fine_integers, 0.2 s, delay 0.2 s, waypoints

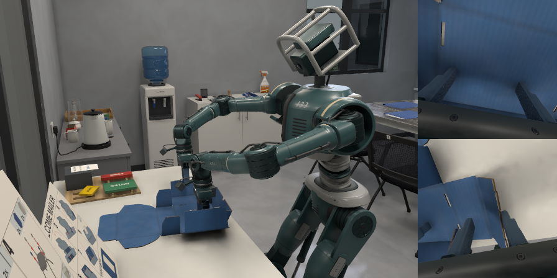R 491 -205 61, -1 18 -98, 0 -98 -18, 45. L 468 27 15, 0 0 -100, 0 -100 0, 100. Base. Camera 696 1235 635, -20 -94 -26, -98 21 -2
49142,-20536,6097,-29638,-41,81,4528,46796,2720,1477,31408,21,31,9996,0,0,0

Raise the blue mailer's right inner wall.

49220,-17579,6706,-30131,-36,121,4545,46745,2963,69,31371,-44,-72,9986,-63,-21,0
